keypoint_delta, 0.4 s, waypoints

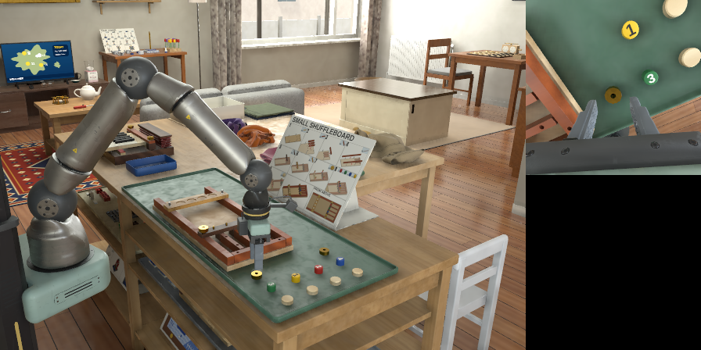R -15 633 1136, 0 100 0, 21 0 -98, 44. Base. Camera 693, 0 34 94, 100 0 0

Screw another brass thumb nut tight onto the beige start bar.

R500539501502501499501501499 B500500500
